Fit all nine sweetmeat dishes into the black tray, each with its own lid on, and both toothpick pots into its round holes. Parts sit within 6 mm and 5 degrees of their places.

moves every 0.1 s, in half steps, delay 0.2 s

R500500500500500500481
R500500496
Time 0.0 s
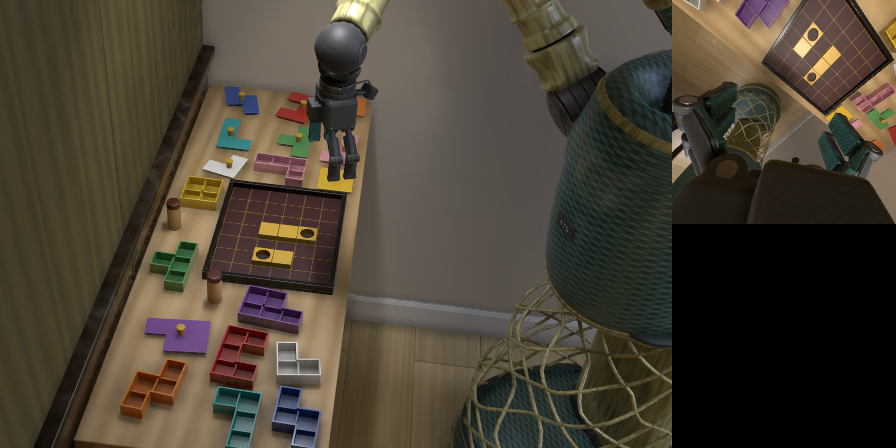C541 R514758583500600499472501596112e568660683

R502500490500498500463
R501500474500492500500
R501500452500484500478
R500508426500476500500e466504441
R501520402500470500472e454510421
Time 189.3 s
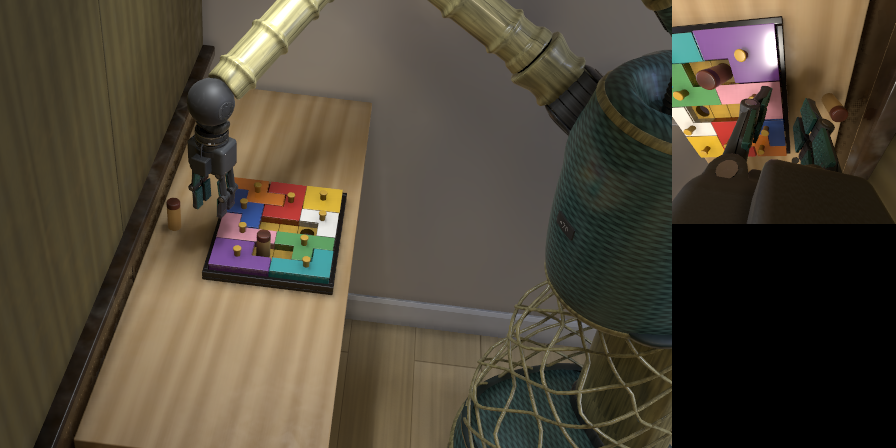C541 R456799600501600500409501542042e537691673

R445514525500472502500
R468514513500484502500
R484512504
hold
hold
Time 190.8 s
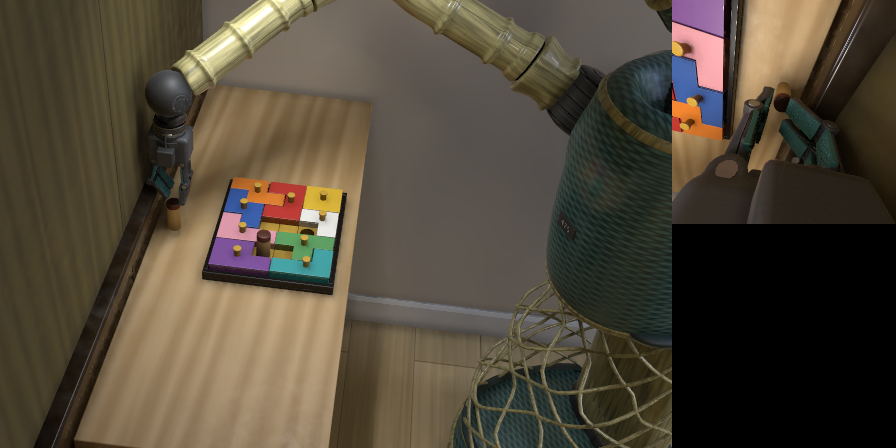C541 R436803610498600500401498511036e530703673

R502550504
R504542504500502494460
R504534502500502494460
R504532504502502492460
R510534502502500490460
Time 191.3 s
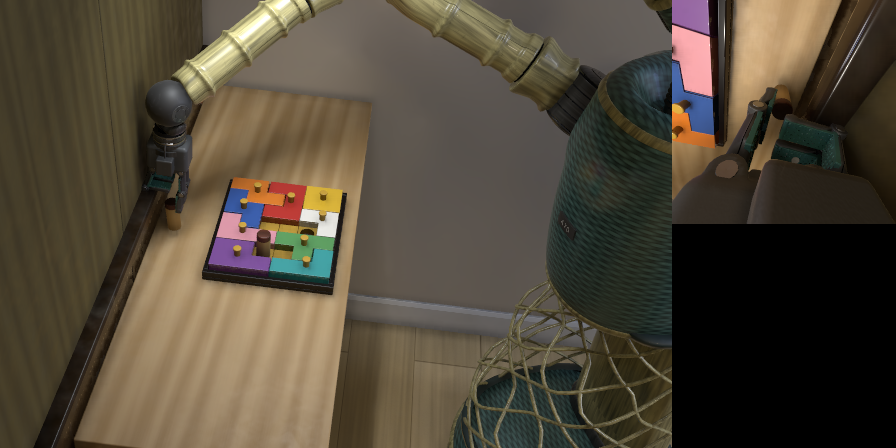C541 R435808610496600500401496511030e529705672

R516536502502500490465
hold
hold
hold
hold
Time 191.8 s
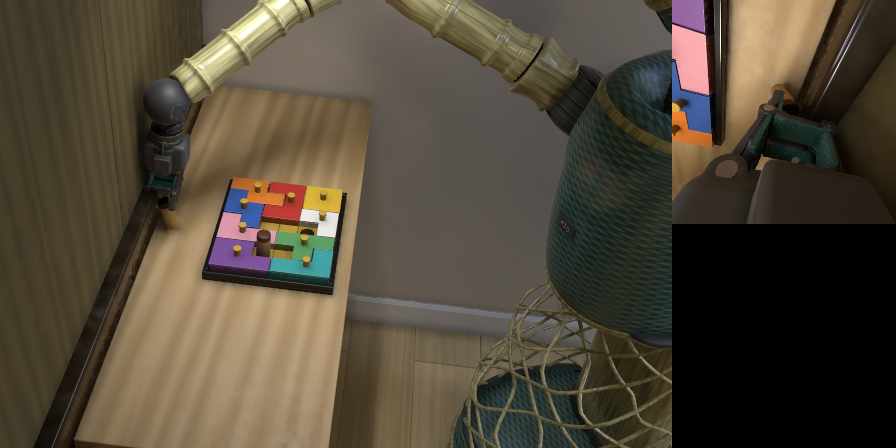C541 R434808610496600500401496511011e529705672

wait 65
R516536502502500492510
R516532502502500492503e492520502
R512528502502502492504
R500518502
R504514502
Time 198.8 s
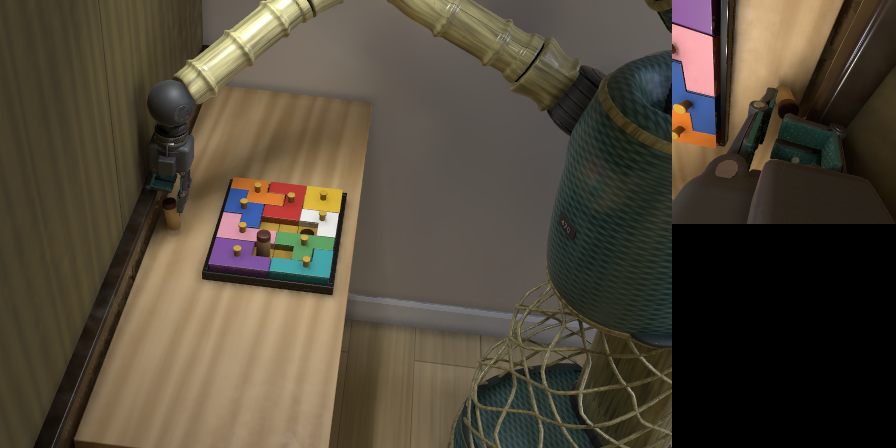C541 R436808610496600501401496511026e529705673

R504508502500500494497
R506504502
R504502500
R504500500
R506498500
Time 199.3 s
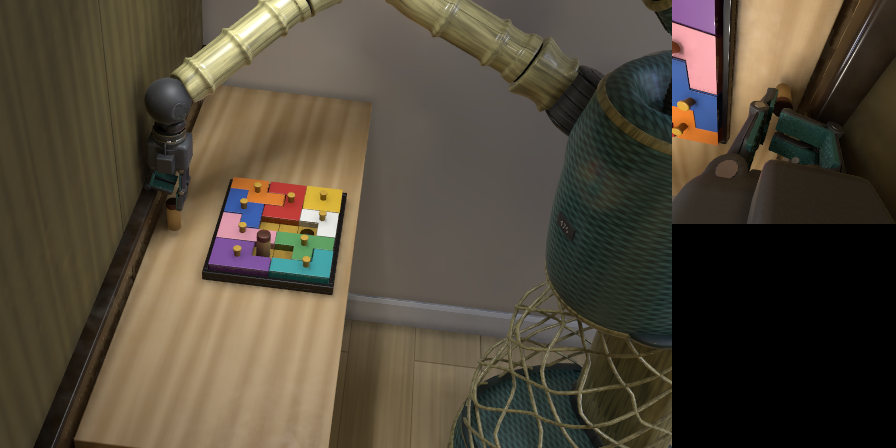C541 R436807610498600501401498511027e529705673

R506494500500502498510
R508488500500502498500
R506482498500502498488
R512478496500504498500
R518474494500508500500
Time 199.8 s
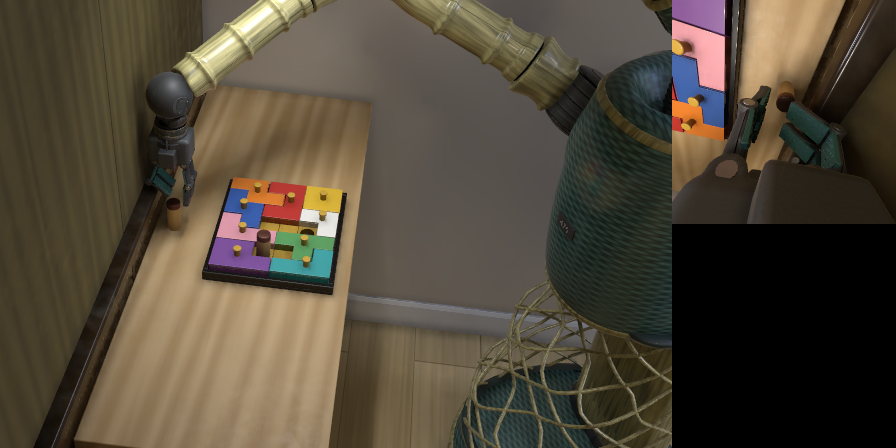C541 R437804611500600501401499511045e530703673

R522480493500520502500
R520486495498534502500e512480508
R516494498496552502500e512480506
R512500498496568504500e512474496
R510502496496580504500e512468486
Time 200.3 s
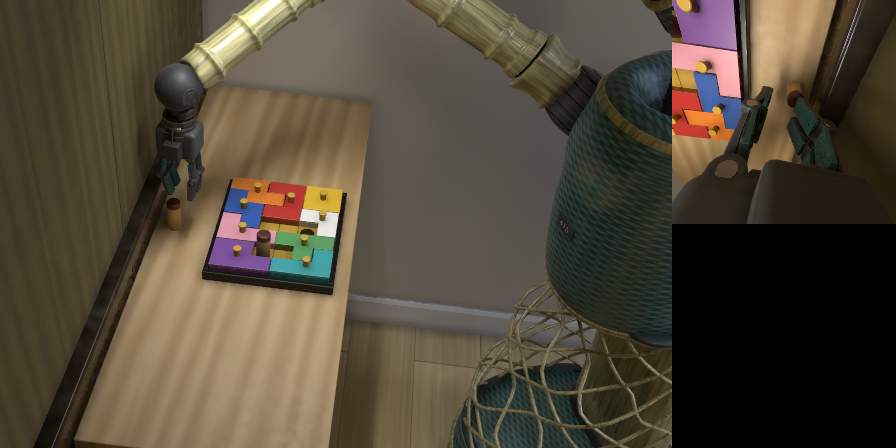C541 R442799609499600500405499531040e533697674

R506504496496586504500e511468480
R502508498496590506500
R500510500496590506500
R500510500496582506500e509472466
R500510500496574504500e505480468
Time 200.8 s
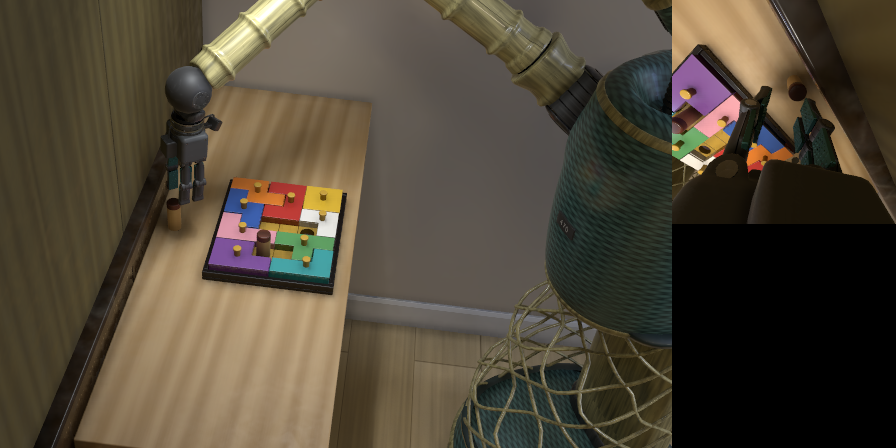C541 R443800609493600499456498590042e536689670

R500512500498556502500e503484470
R500510500498538502500
R500506500500522502500
hold
R502500498500502500500
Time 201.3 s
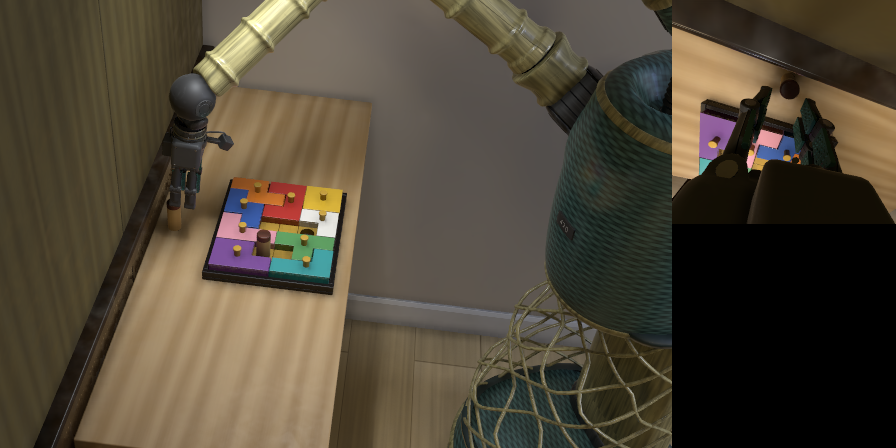C541 R443803609490599501509500600042e538683662

hold
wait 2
R496508500
R490520500
R482528500
R478530501
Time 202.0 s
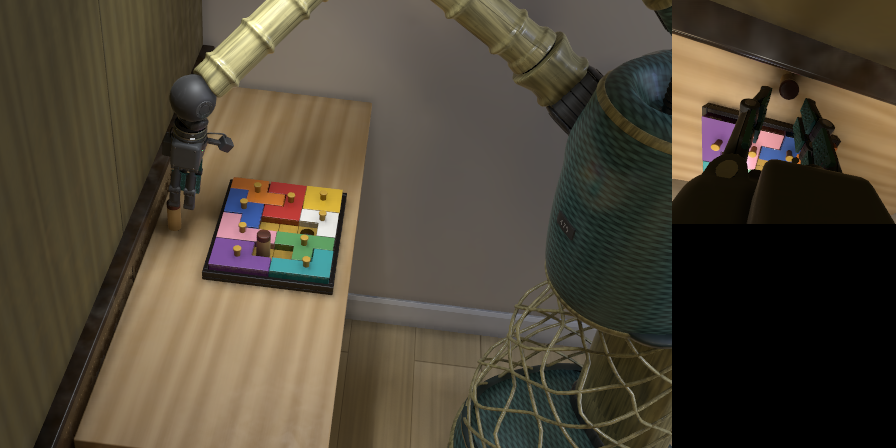C541 R443804609490599501511500599042e537683660

R482526500
R488516500
R494508500
R496504500
R498500500
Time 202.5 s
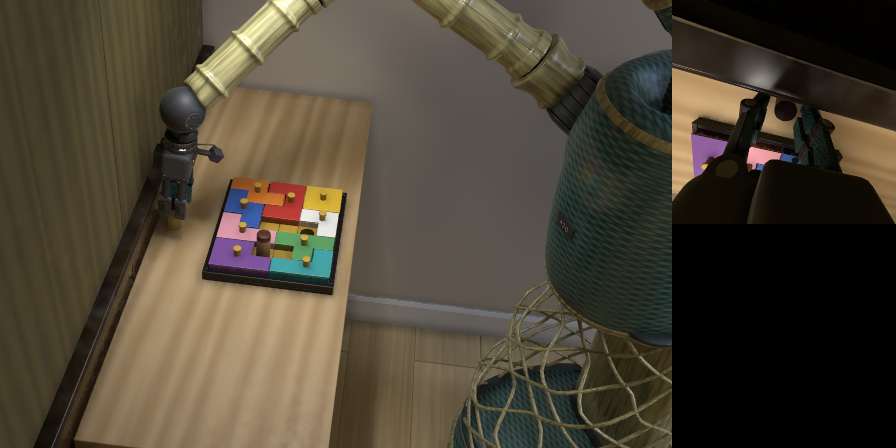C541 R438811610490600501511500599042e533689658

hold
R502498500500500502460
R502498500500500502460
R500498498500500500460
R500500498500500498474
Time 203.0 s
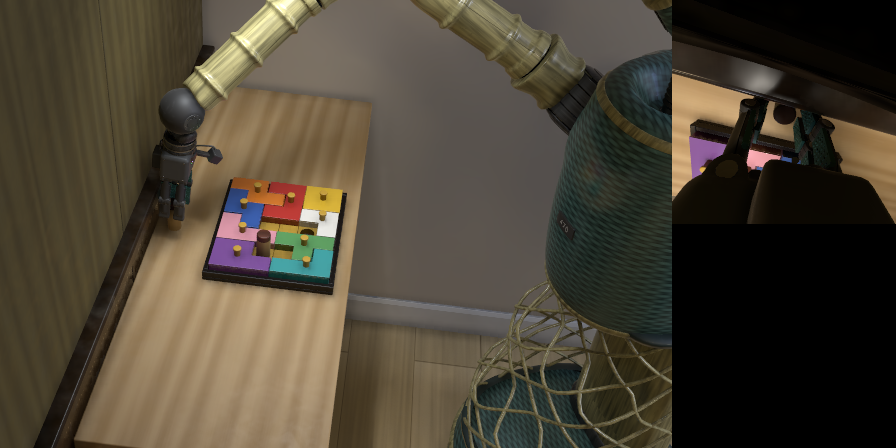C541 R438812610489599501511500599042e533689658

hold
hold
hold
hold
R504492500
R508482500
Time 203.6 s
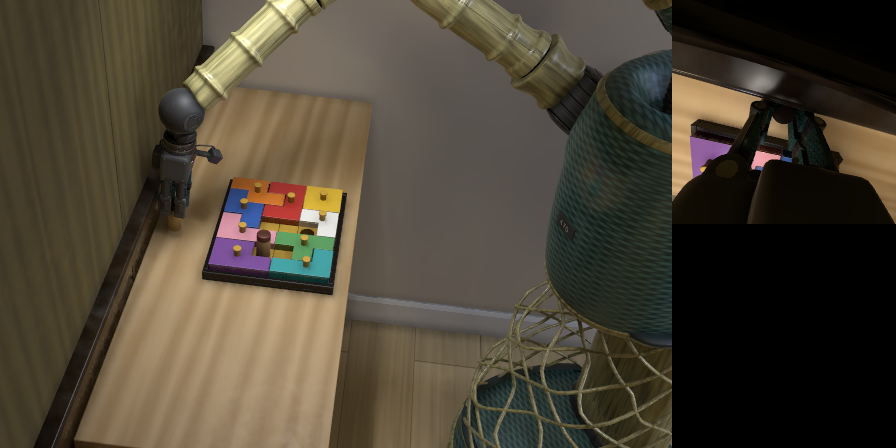C541 R438811610490599501511500599026e533690658

R516464500500496502500e516480518
R530450497500488500500
R552442497500480500500
R572444496500470498500
R592454496500462498500
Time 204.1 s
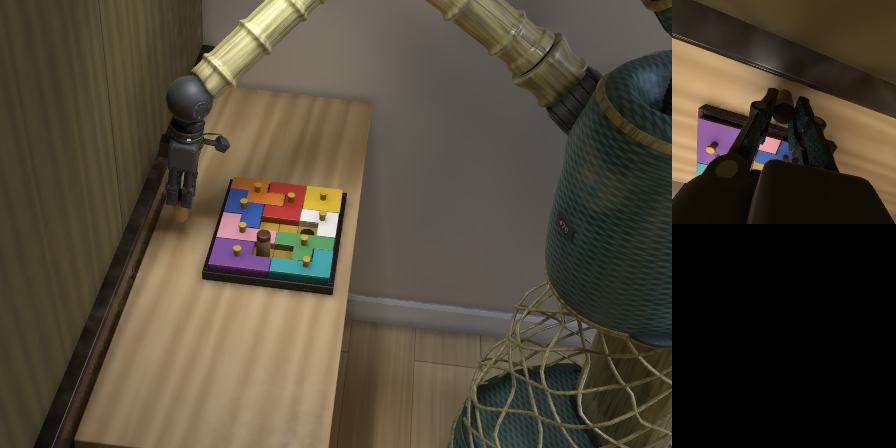C541 R441805609489599501507500600026e537685661

R606468493502458498500e550458559
R610482493502458498500e546468559
R610494493500456498500e541476555
R610500493500456498500e539482553
R610502493500456498500e535488549
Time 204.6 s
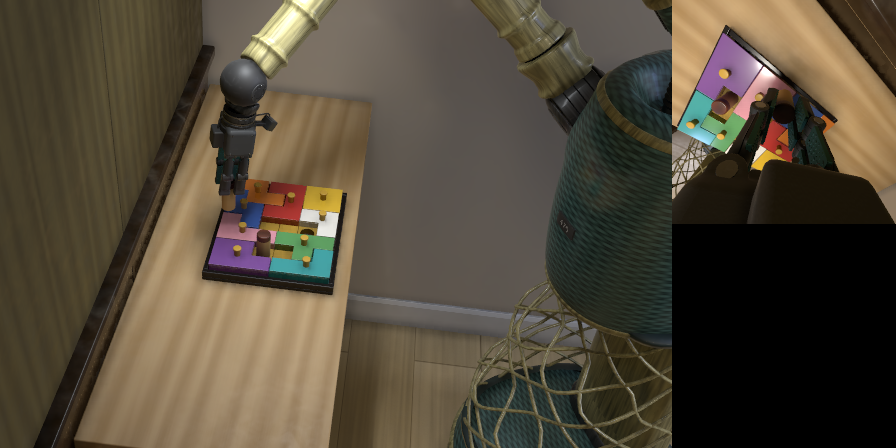C541 R469793607489599497468499595026e550672675

R610508493500456496500e531492545
R606514493502458496500e525498539
R590522494502464498500e517502530
R572526496500472498500e509504520
R546524497500482498500e500506512
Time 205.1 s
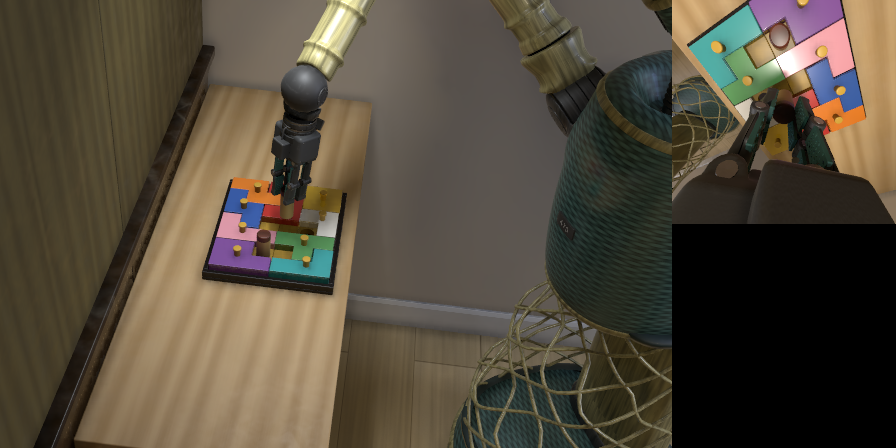C541 R498795604492599494433499574026e560668687

R524518497500490498500e496506504
R510510498e496504500
R502504500e498500500
Re498500500
hold
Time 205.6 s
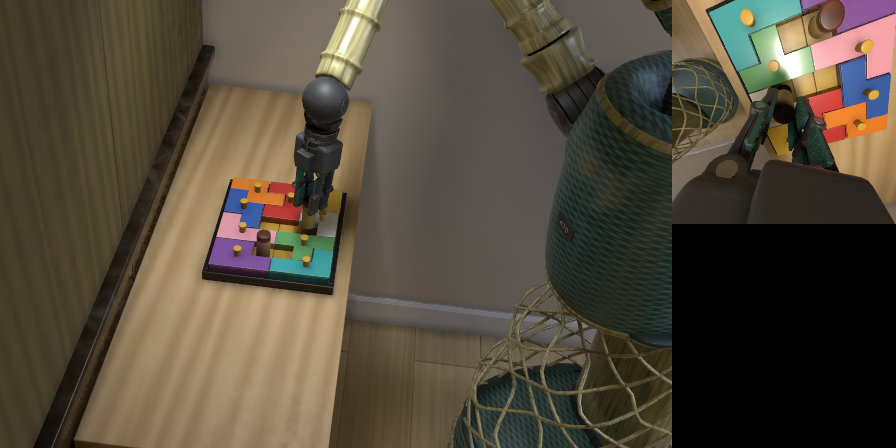C541 R507800604494600492425500566026e561669689

hold
hold
R500504498
R500508496
R500508498
R500508498
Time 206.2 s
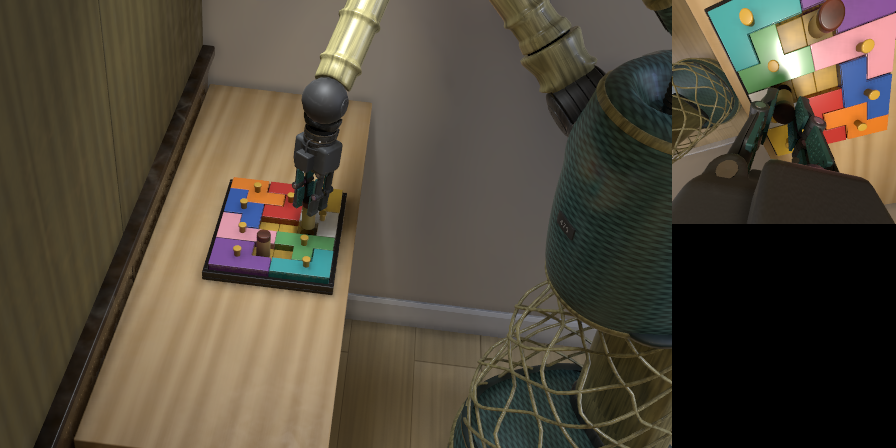C541 R507801604494600492425500566026e561669689

R502508500
R500510500
R500510500
R500510498
R502508498
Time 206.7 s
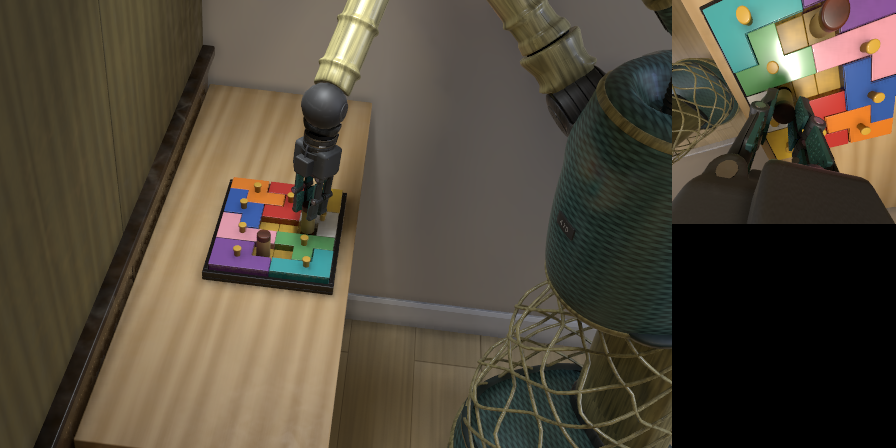C541 R507804604494600492425500566026e559670688

R500508500
R500508500
R500510500
R500510500
R500510500e494508502
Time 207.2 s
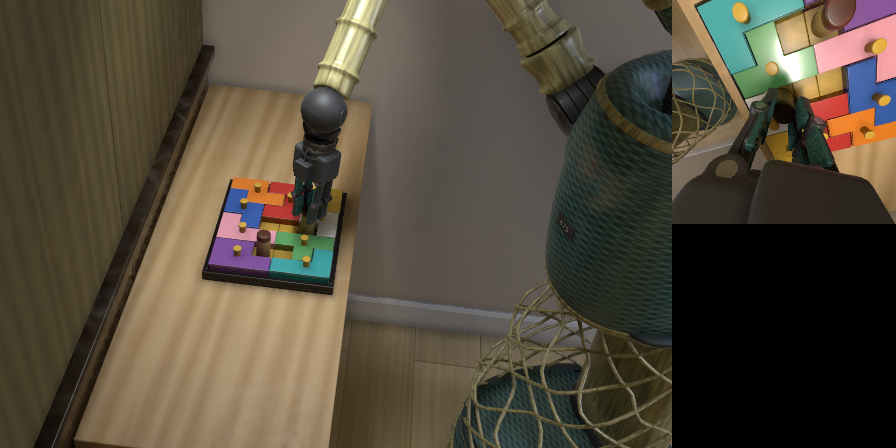C541 R507806603494600492425500566026e558670686

R500508500
R502508500
R502506500
R500504500
hold
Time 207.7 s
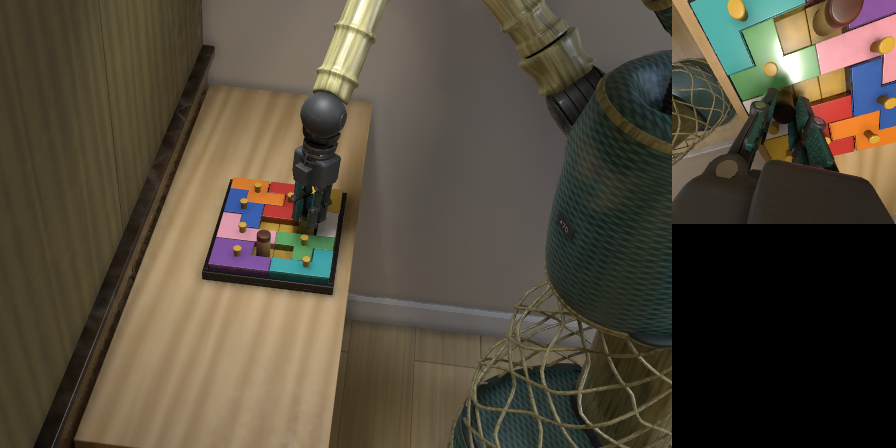C541 R507809603494599492425501566026e557672686

hold
R500504500500500500516
hold
R500502498
hold
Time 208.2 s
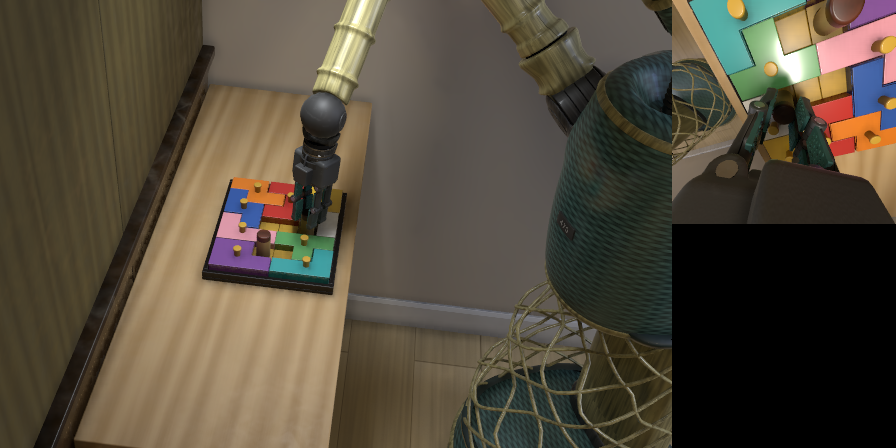C541 R507809604494599492425501566036e556672687

R502496498
R500492500
R500478500
R502458500
R498436500500500500518
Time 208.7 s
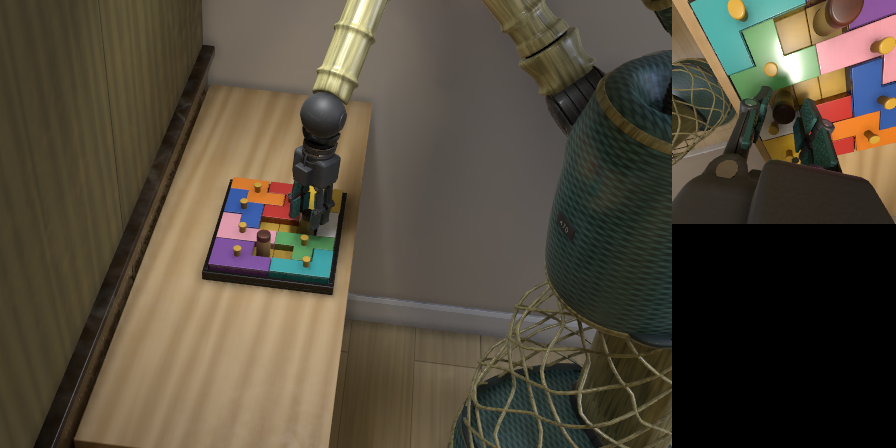C541 R507808603494600492425501566042e557672686

R490420500e533486531
R478412505500500500532e531490531
R468412507e527492527
R464418505500500500523e520494517
R464430505e512496510
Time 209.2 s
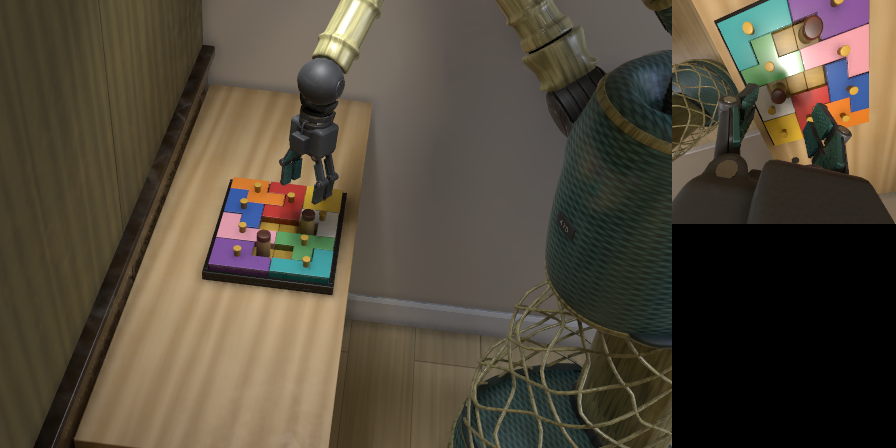C541 R504791604494599492425501566072e565668693

R472450505502500500524e506498506
R484474502e502498502
R492490500500500500500e502498500
hold
hold
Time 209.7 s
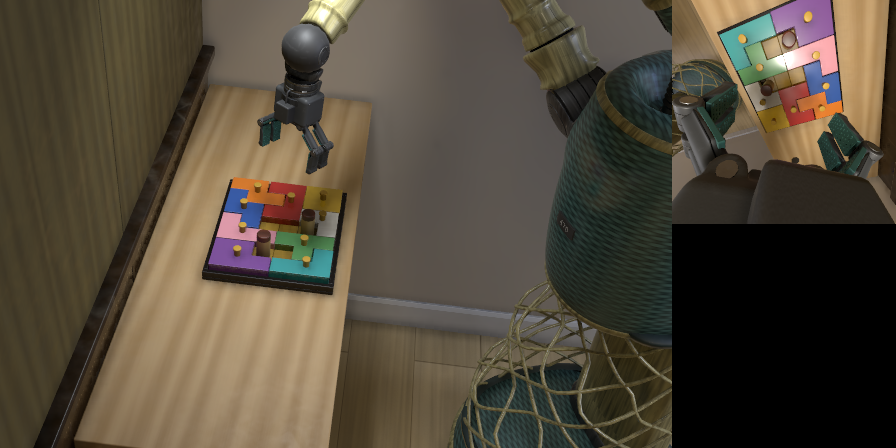C541 R496775606494600492425500566112e568667696

hold
hold
hold
hold
hold
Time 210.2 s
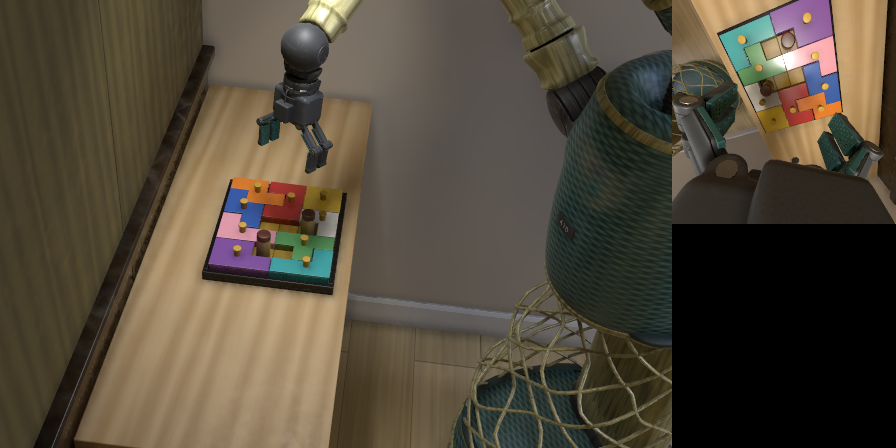C541 R496774606494599492425500566112e568667696

hold
hold
hold
hold
hold
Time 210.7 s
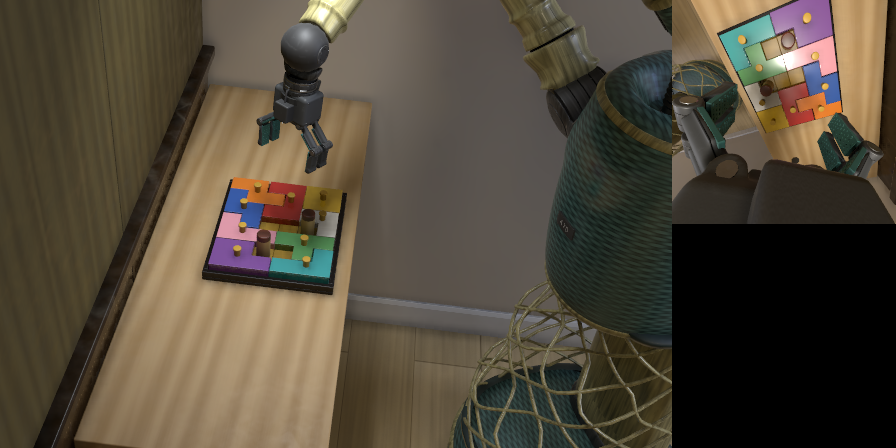C541 R496774606494599492425500566112e568667696

done
